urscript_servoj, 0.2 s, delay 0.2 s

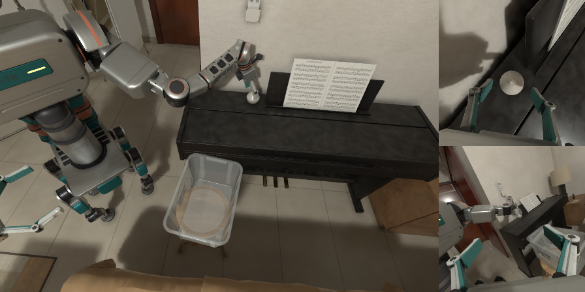R joints 40 24 -16 105 -95 93 -69, 509 -64 1032, -14 99 -7, 98 12 -18, 144. L joints 76 18 80 81 91 99 -53, 428 853 836, 12 35 -93, 95 -32 0, 96. Torso joints 223. Camera 972 132 1562, -42 39 -82, 65 76 3
servoj([0.6918, 0.4236, -0.2819, 1.8281, -1.6607, 1.6310, -1.2006]) # right
rq_move(0) # right
servoj([1.3341, 0.3123, 1.3988, 1.4052, 1.5836, 1.7224, -0.9241]) # left
rq_move(85) # left
set_torso([0.223])

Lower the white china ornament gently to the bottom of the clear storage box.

servoj([1.2704, 0.3430, 1.4314, 1.3147, 1.6739, 1.6425, -0.8444]) # left
